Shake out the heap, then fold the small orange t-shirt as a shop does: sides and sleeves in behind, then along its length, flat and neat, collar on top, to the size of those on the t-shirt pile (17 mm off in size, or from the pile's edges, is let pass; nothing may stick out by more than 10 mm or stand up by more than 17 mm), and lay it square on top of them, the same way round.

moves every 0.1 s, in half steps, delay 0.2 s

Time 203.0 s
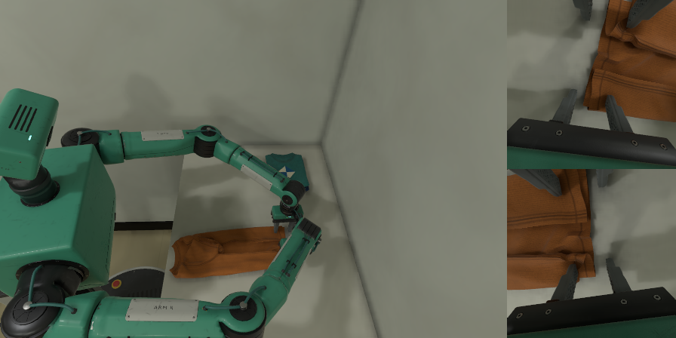C547 R540755371487599507598512516046e497671294 L535755400493599490401492486046e459684452

R497506500 L497504500
L499506499
L499506499500502500500
L497506500
hold
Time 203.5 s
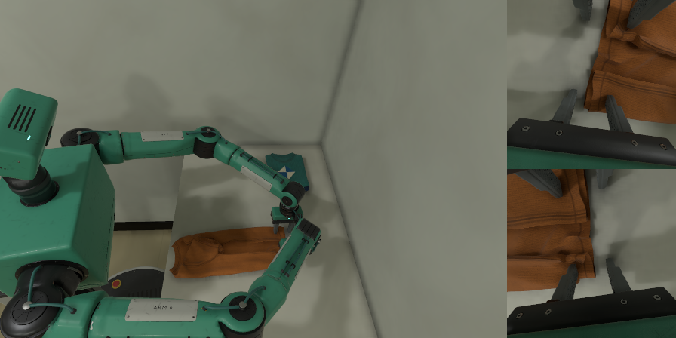C547 R540756371487599507598512515046e497672294 L535757400493599490401492486046e459685451

hold
L499504499500500500500
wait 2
R496506501501498501460 L496504498500500500460
R494504500501498501460 L496504498500500500460
R490504498499500501460 L493504498500500500466
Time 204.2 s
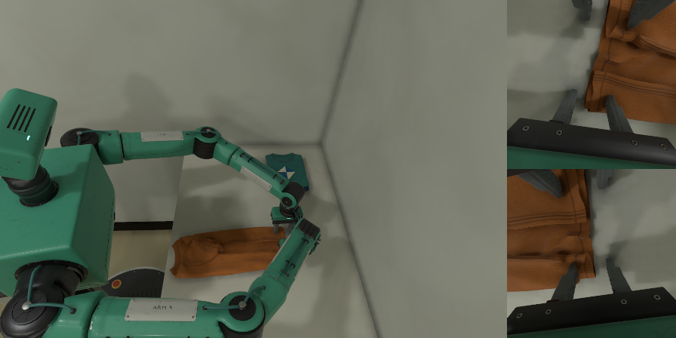C547 R540756371487599507598511516040e497672294 L535757400494599491401492486034e459685451

R490502498 L490506501
R489504497 L487506501
R486504497 L486504500
R486504497 L486504500
R487504498 L487506498
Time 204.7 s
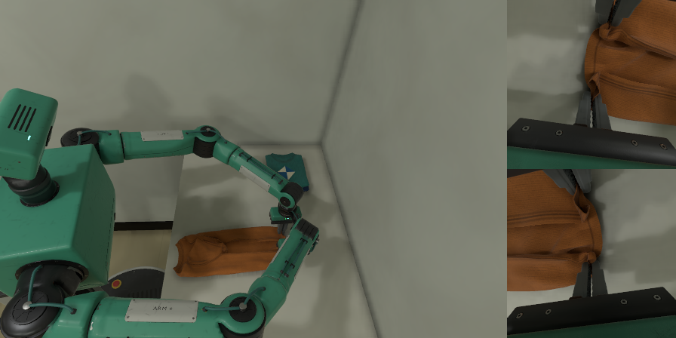C547 R538756371487599507598512516004e497671293 L534756399494599491401492486004e458685453

R487504498 L487504498
R490504498
L492506500
R496504498
L494504500
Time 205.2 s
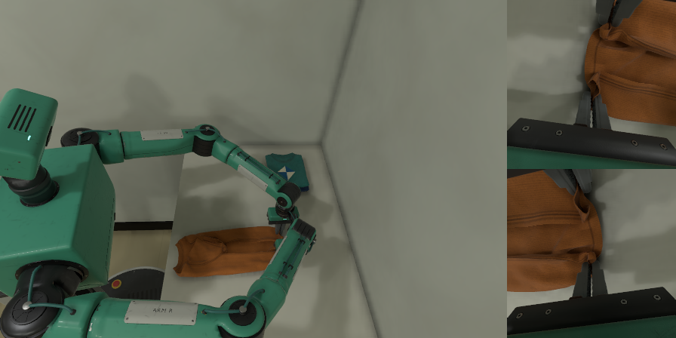C547 R536756371487599507598512516004e497671292 L532756399494599491401492486004e458685455

hold
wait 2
R494494497500500497500 L497494500499500499500
R493482496502500496500 L494480500
R492468497502500493500 L492466500
R490458498502500493500 L490454498500500497500
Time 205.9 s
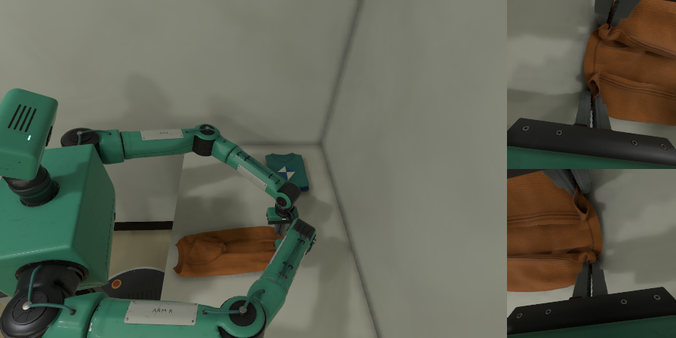C547 R535755371488599507598511516004e497670290 L531756399494599490401493486004e457685456

R487454498500500492500 L487450498
R486452497500500492500 L483452500500500494500
R480452497502500493500e498464483 L480454497500500494500
R477450497502502493500 L477452497500500494500e494474520
R473450495500502494500 L472450497500498494500
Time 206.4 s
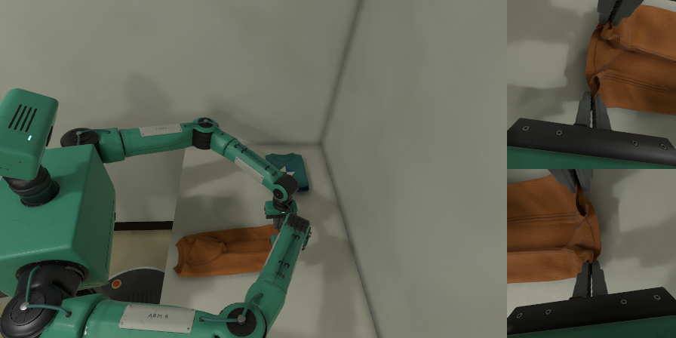C547 R533744370495600508599504516004e497661284 L528744399498599490401496486004e456680462

R470450495500500494500 L469450496502498493500
R466452494502500493500 L465454495502500493500
R463454494502500493500 L462456495502500493500
R459458492500500494500 L459456495502500493500
R458458493500500494500 L458460493500500494500
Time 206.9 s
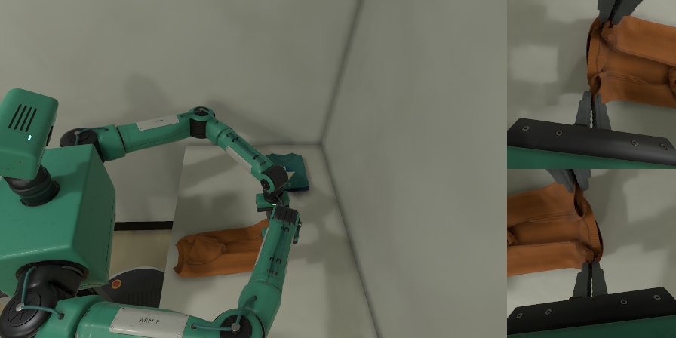C547 R525731369501600510599497515004e495652277 L521731398504600491401503485004e452673469

R455462493502500493500 L455464493500500494500
R453466492500502492500e492470486 L455466493502500493500
R455472493500502494500e492472489 L455472493502500493500
R458476493500500494500 L456476495500498494500e487486518
R466484494 L465482495e491490511
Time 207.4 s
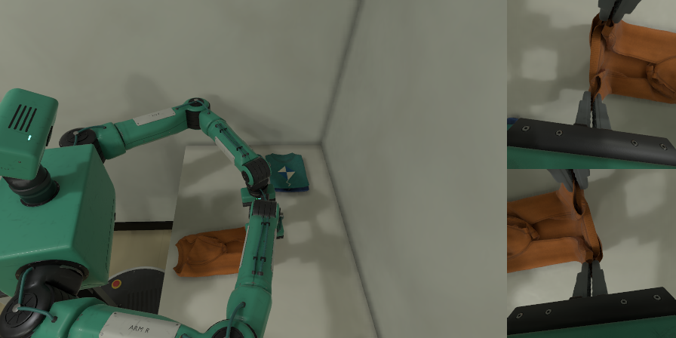C547 R513721367508599510599490514004e492643272 L509721396511599492402510485004e448668476

R473488495500500497500 L475488497500500497500e493492510
R484494498 L484496498e499498501
hold
hold
hold
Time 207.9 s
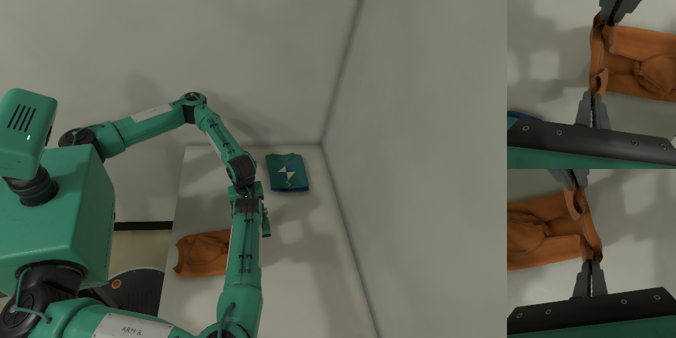C547 R507718366511599511598488514004e491641271 L502718395514599493402513484004e446666478

hold
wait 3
R500498497 L500498497
R502498496501502499500 L504498496 B498500502
R504498493 L507498493501502499500 B497500504
R507498490500502500500 L509496492 B495500506
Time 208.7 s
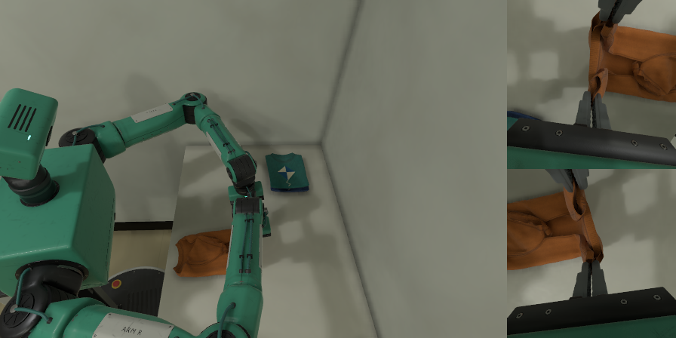C547 R507718366511599511598488514004e491641270 L503718395514599492402512484004e446666478

R513498488500504500500 L514496489500504500500 B493500507
R516498485499504499500 L520498486 B492500509
R519498482499504499500 L524498482499504499500 B491499511
R522498482500504500500 L527498482500504497500 B489499512
R524498479500506500500 L529498478501506499500 B488500514
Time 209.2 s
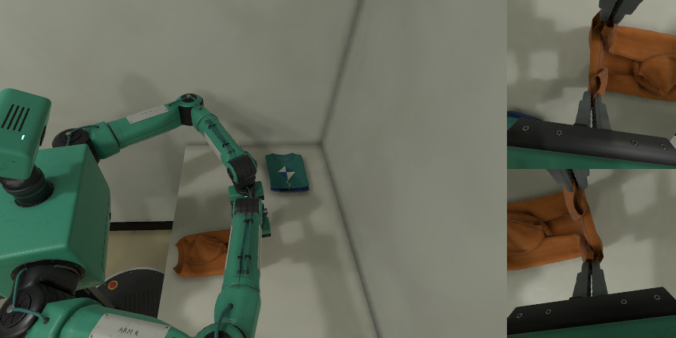C547 R507718366511599511598488514004e490641270 L503717395514599492402512484004e442666475

R525496476501506499500 L530498477500506500500 B487500515
R529498475501506499500 L536498477499506499500 B486499516
R530498474500508500500 L537498475500506497500 B485499517
R530498471499508499500 L539498471501508499500 B485499518
R532498472499508499500e496500484 L540498473500508500500 B485499519
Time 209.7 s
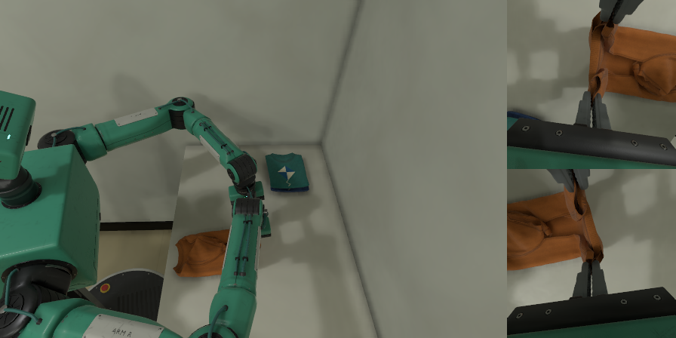C547 R507718366511599511598488513004e486643270 L503718395514599493402513484004e434667469

R533498471500508500500e496500484 L540498473499508499500 B484499519
R535498472500508500500 L540498473500508497500 B483500519
R533498471500508500500 L542496471501508499500 B483500519
R530498471500506497500 L540496473501506499500 B484499519
R533498471500506497500e499506490 L540498473499506499500e526494452 B484499519
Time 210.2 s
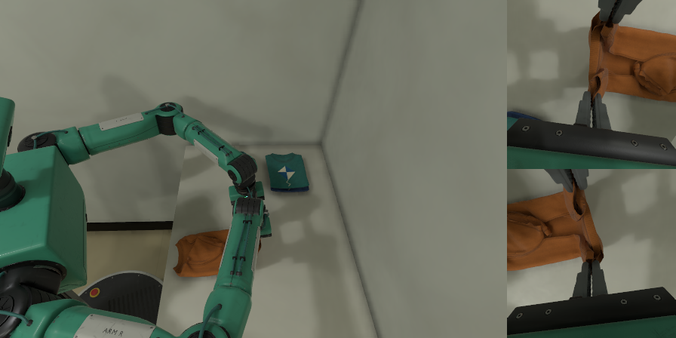C547 R507718366510599511598488513004e482644271 L503718395514599493402512485004e424667459

R533500471500508500500e497504486 L540498473499508499500 B485499518
R530496474500508500500 L537496475501508499500 B485499517
R527496477500506500500 L533496477501506499500 B486499516
R524498479500506500500 L532496478500506497500 B487500516
R524498479500506497500 L530496479 B488500514
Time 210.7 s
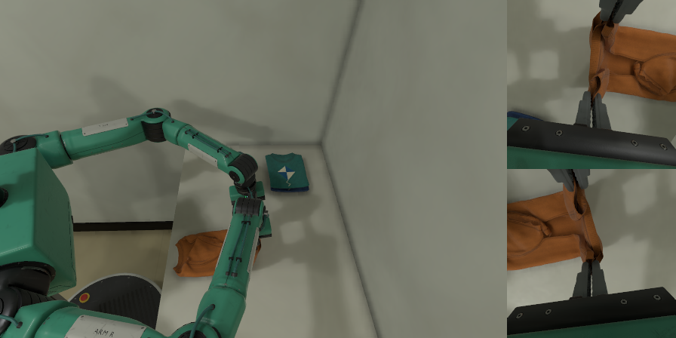C547 R507718366511599511598488514004e479645271 L503718395513599493402512485004e416666448

R522498482499506499500 L526498484500504500500 B489500513
R517496483500504500500 L522498485500506500500 B490499511
R514498486500504500500 L520498486 B491499510
R513498488 L516498488501502499500 B493500508
R509498492 L510496493501502499500 B495500506
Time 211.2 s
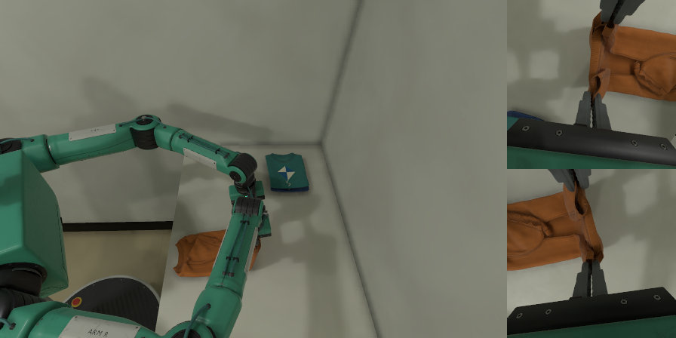C547 R507718366511599511598488514004e476646272 L503718395513599492402512484004e411666439

R506498497500502500500 L506496497 B497500504
R503498497 L504498499 B498500503
hold
hold
hold
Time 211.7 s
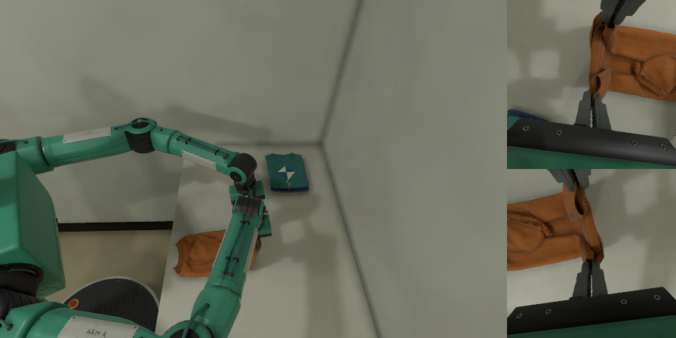C547 R507718366510599511598488514004e476646272 L503718395514599493402513484004e409666436

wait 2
R487490498 L487490498500500497500
R476482498500502497500 L476484495
R466478496500502494500 L463478494500502497500
R458478496500502492500 L456478495500502494500
R453482495 L452482493500500494500
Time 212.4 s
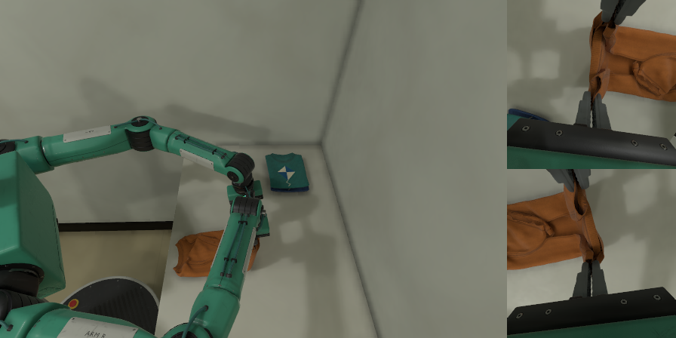C547 R504716366512599511598487513004e475645270 L500716394515599493402514484004e407665441

R449486493500500494500 L448488492500500494500
R446490493502500493500e495488491 L445492492500500494500
R444494493502502493500e495486491 L444496493500500494500
R444500493500502494500 L441500493500500494500
R442506492500500494500 L444506493500500494500e478502535
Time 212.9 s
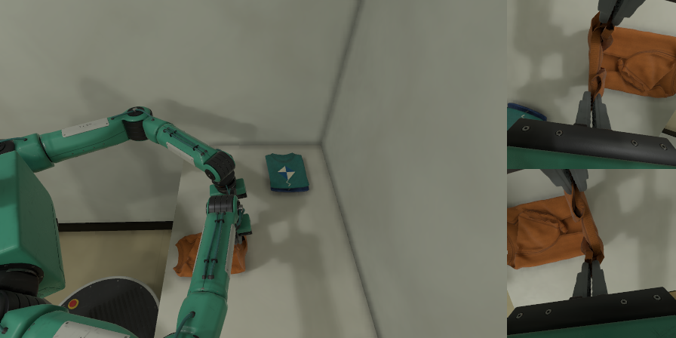C547 R491712364519598512597480512004e473641266 L487712392521598494403520484004e400664453

R446510493500500494500 L446512493500500494500e478502532
R449512493500500494500 L449514493500500494500
R455516493500500494500 L453516495500500494500
R462516495500500494500 L460516496
R469514496 L469514496500498497500
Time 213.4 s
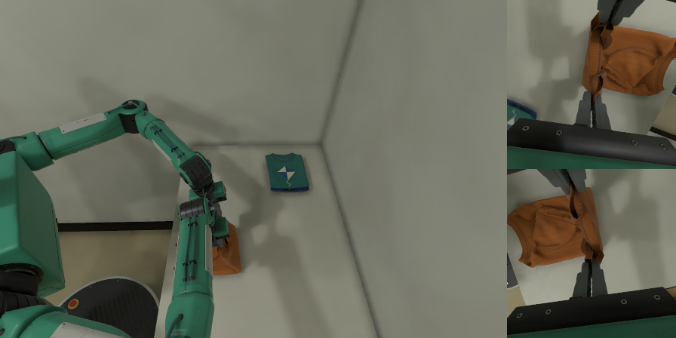C547 R477715362524596512596475511004e473641265 L473715390527596495405526484004e394666462

R477510497500500497500 L477512497500498497500
R487506498 L487506498
hold
hold
hold
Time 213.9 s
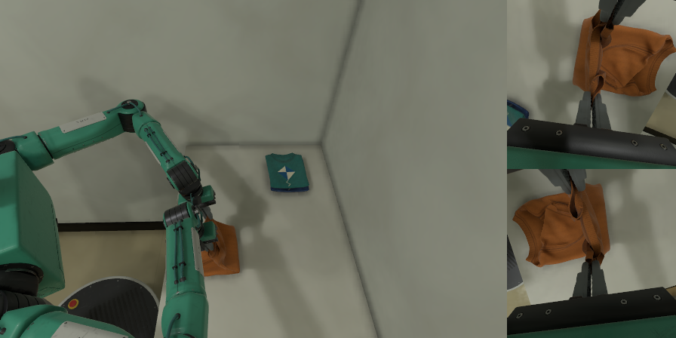C547 R472718361527596513595472511004e473642266 L468718389529596495405528484004e392667464

hold
R496498501 L496498501
L497498503
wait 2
L496498501
hold
R496498501 L496500501501500499500
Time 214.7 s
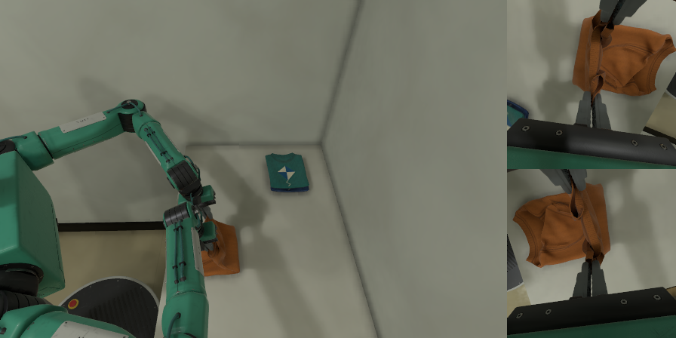C547 R472718361526596513595472511004e473642266 L468718390529596495405528484004e392667464

R487506501500502497500 L487508498
R476516498 L477516497500500497500
R468524495500500494500 L468524495500500494500
R462530495502500493500 L462530495502500493500
R459536495502500493500e506510527 L461536493502500493500
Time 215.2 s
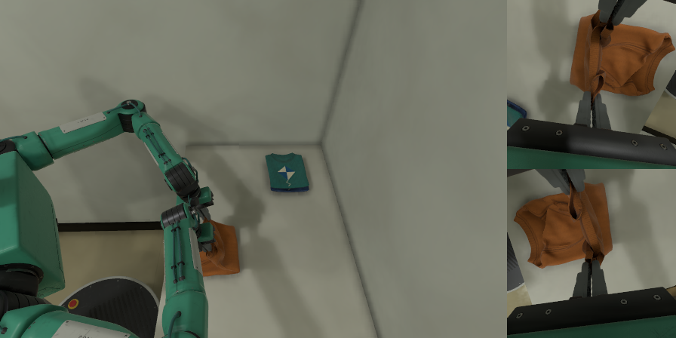C547 R469721361528595513595471510004e474643268 L464721389530595496406529484004e390669466

R462538495500502494500e508512531 L462540495500500494500
R465540495499502493500 L462542495500500494500
R465542495500500492500 L463542496500500494500
R468542495 L468540498500500494500
R472540497502500496500 L472538497500500494500
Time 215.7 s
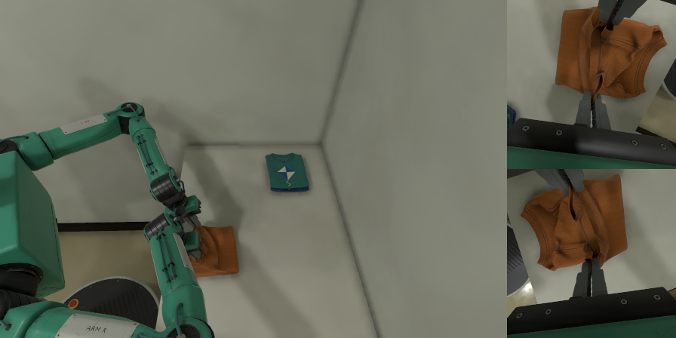C547 R459732360534593513593464509004e477648275 L454732388536593497408535484004e386676469

R475538497 L473538495502500496500e491520505
R476536495500500497500 L476536498e491518505
R480534497500500497500 L479534498500500497500e491520503
R482530498 L482532498
R484526498 L484526498
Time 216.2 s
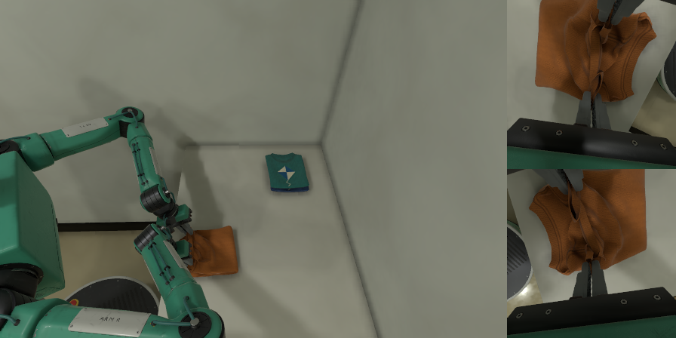C547 R452743359537592513592461509004e478656281 L448743387539592497409538484004e384682471

R487522498 L487522498
R492516500 L493516498
R494510500 L494510500
R497504500 L496504498
hold
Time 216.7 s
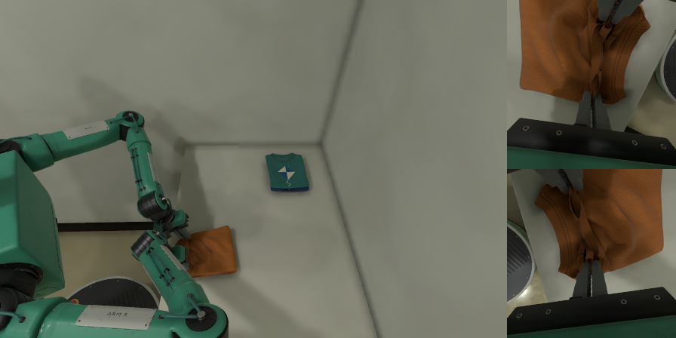C547 R449749359537592513592461509004e479660284 L445749387540592497409539484004e383686471

hold
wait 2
R493498498 L496500501
R489498497 L494500500
R486500497 L492500500499500501500
R483500494499500501500 L490500498
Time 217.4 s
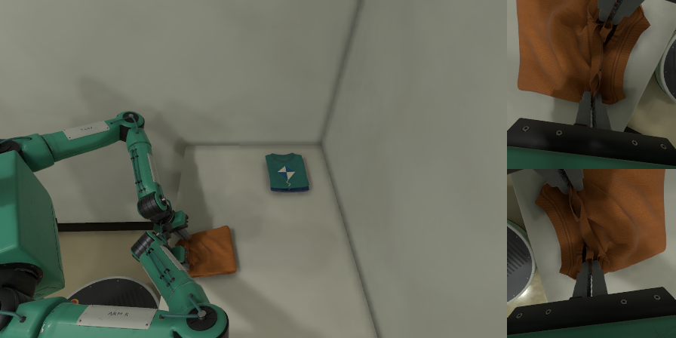C547 R448750358537592514592461509004e479661284 L445750387540592497409539484004e382686471

R480500494 L490502498500500503500
R482500495500500503500e500498506 L490502498
R486500497 L492500500
R489498497
R493498498 L497498500500500500500
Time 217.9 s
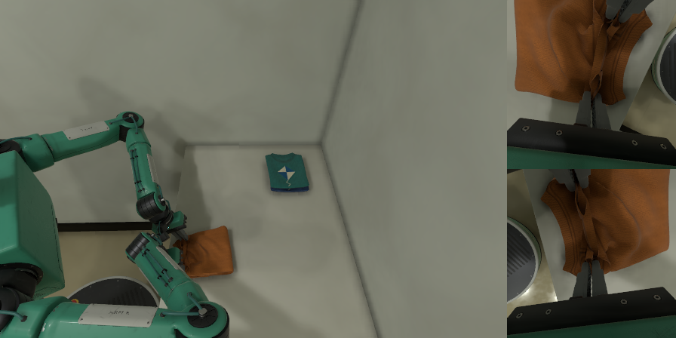C547 R445750357536592513592463510004e479661286 L443751386538592497409537484004e382687471

hold
hold
hold
B499500500
B492503500
L497498500 B482507500
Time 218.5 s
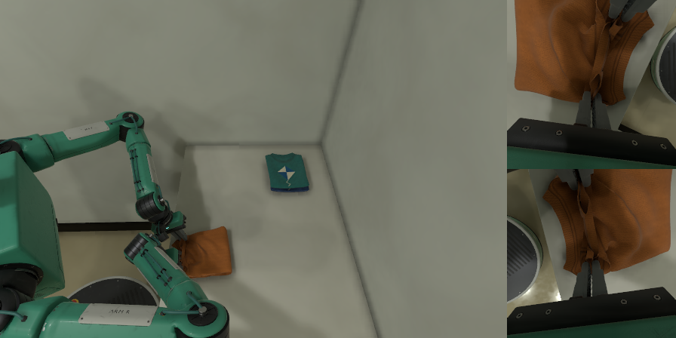C547 R444750357536592513592463510004e479661286 L442750386538592497409537484004e382687471

B478509500
B485506500
hold
hold
hold
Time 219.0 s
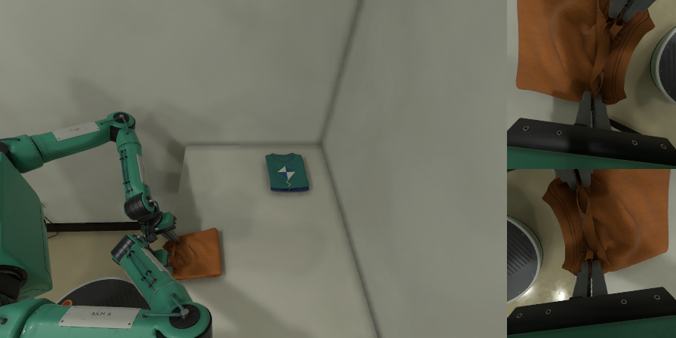C547 R434749355537592513592462510004e471661285 L433750385539592497409538484004e374687470

hold
hold
hold
hold
hold
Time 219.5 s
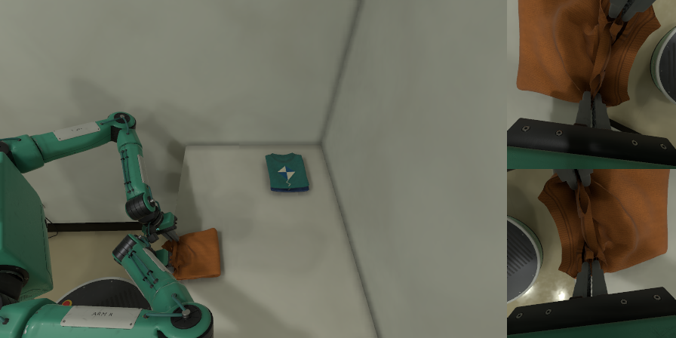C547 R436750356536592513592463510004e471661285 L434750385538592497409537484004e374686470

B496502500
B486506500
B477509500
B477509500
L494496500 B487505500
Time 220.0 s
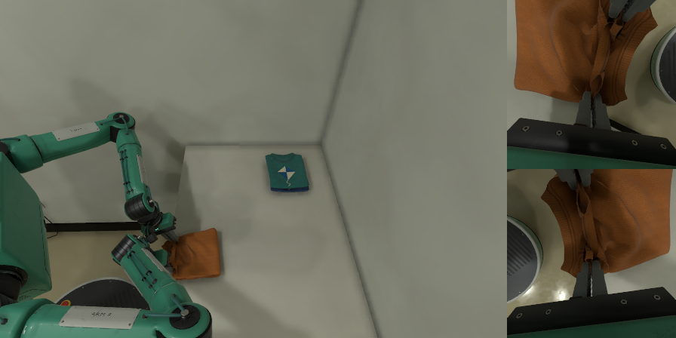C547 R432750355535593513593463510004e465661284 L431751385538593497408537484004e368687469

hold
hold
hold
hold
hold
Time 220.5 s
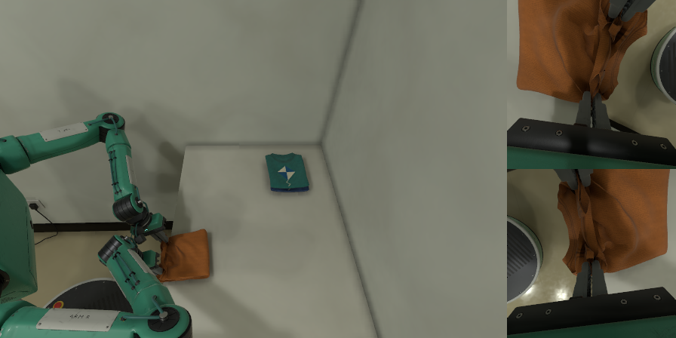C547 R427751355535593513593463510004e462661283 L426751384538593497408537484004e365687469

hold
hold
hold
hold
hold
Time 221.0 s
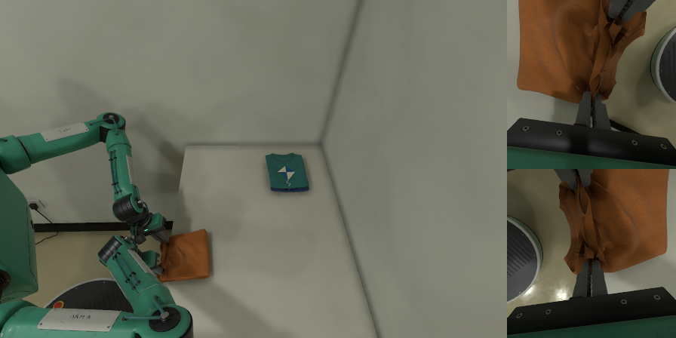C547 R427750354536592513592463510004e462661283 L425750384538592497409537484004e365687469

hold
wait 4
R500498500 L500498500 B499500500
R503498500 L503498500 B498501500
R504498502 L504498502 B497501500
R506498503 L506498503 B496501500
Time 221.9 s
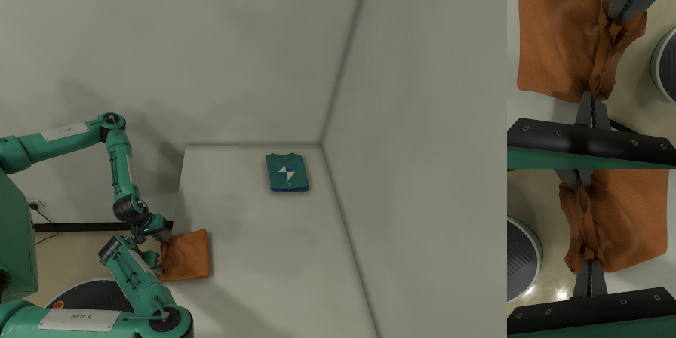C547 R427750354536592513592463510004e462661283 L425750384538592497409537484004e365686468

R508498503 L508498503 B495501500
R511498503 L510498502 B494502500
R513498505 L511498503 B493502500
R513498505 L513498505 B492502500
R515498505 L515498505 B491502500
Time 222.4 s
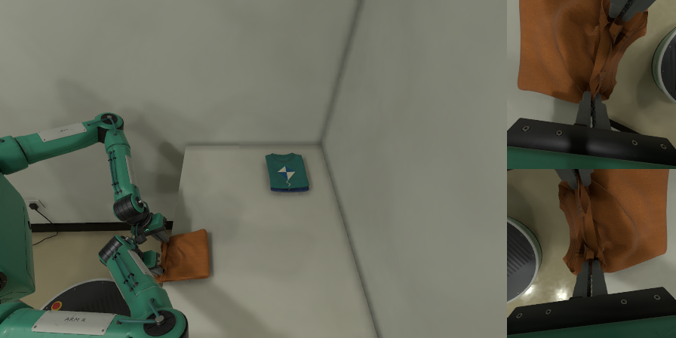C547 R427750354536592513592463510004e458661281 L425750384538593497408537484004e362686467

R517498506 L518498505 B490503500
R518498505 L520498506 B489503500
R520498506 L521498508 B489503500
R522498506 L522498506 B488503500
R524498508 L524498508 B487503500
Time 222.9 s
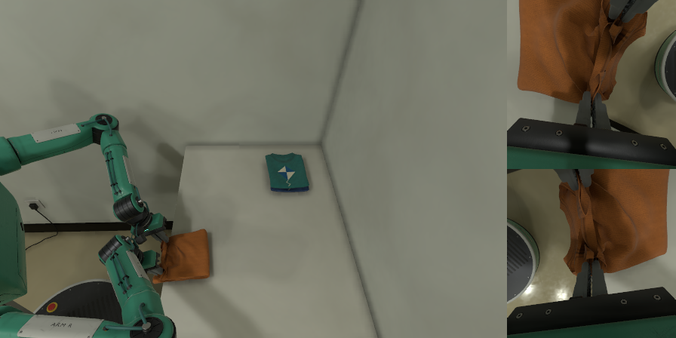C547 R427750354536592513592463510004e453660277 L425750384538593497408537484004e358686465

R524498508e499492499 L524498508 B487504500
R525498506 L525496506 B486504500
R525498509 L527498508 B486504500
R528498509 L528498506 B485504500
R530498508 L530498508 B485504500
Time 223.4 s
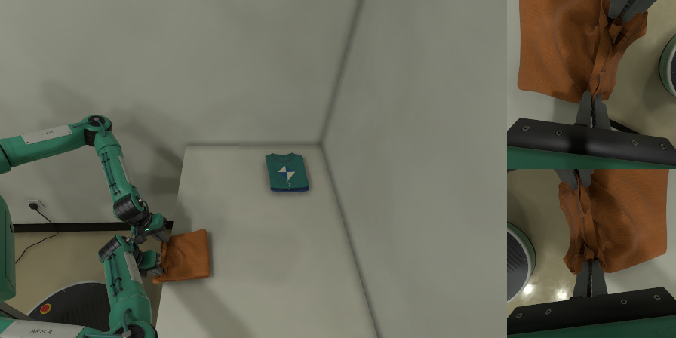C547 R427750354536593513592463510004e445658274 L425750384538593497408537484004e352685461

R530498508 L529498511 B484504500
R531498509 L531498509 B484504500
R531498509 L530498508 B484504500
R531498509e500494500 L531498509e512494489 B484505500
R531498509e500492503 L531498509 B483505500
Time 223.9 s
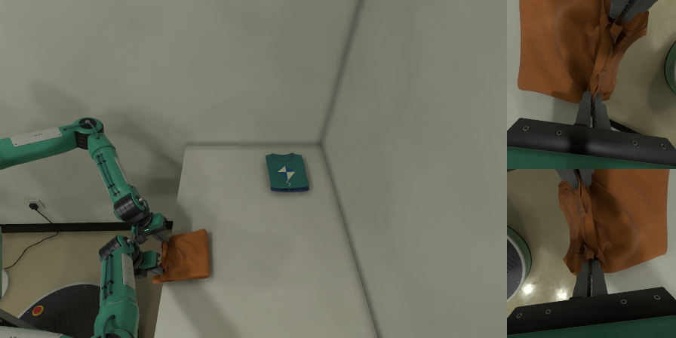C547 R427750354536592513592463510004e436658270 L425750384538593497408537484004e346685457

R528498509 L531496509 B483504500
R528498509 L531496509 B483504501
R532496508 L532496508 B484505500
R531498509 L531498509 B484505500
R529498511 L529498511 B484504500
